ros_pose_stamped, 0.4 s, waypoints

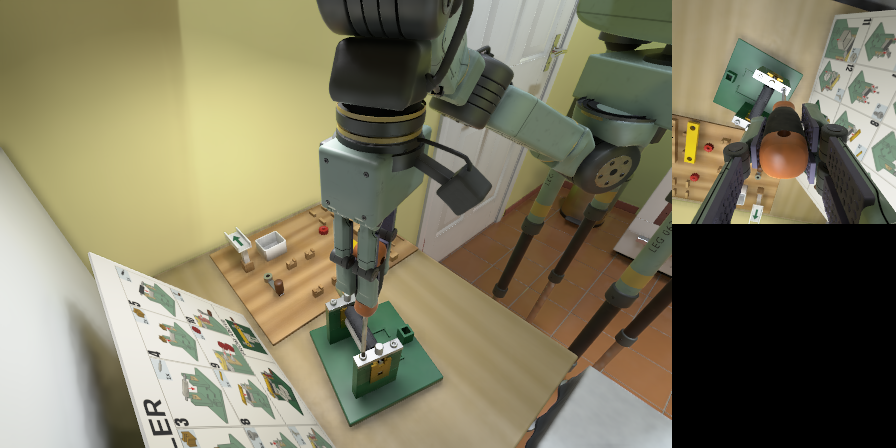R 797 204 287, 0 0 -100, 82 58 0, 31. Base. Camera 895 415 532, -22 -75 -62, -96 29 -1
pose: {position: {x: 0.7970, y: 0.2041, z: 0.2869}, orientation: {x: -0.459, y: -0.889, z: -0.001, w: 0.001}}
gripper: {position: 0.0310}
base: {forward: 0.0000, left: 0.0000, turn_left: 0.000}

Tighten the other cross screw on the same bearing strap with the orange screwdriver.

pose: {position: {x: 0.7964, y: 0.2048, z: 0.2859}, orientation: {x: -0.811, y: -0.585, z: -0.002, w: 0.001}}
gripper: {position: 0.0002}
base: {forward: 0.0000, left: -0.0002, turn_left: 0.000}
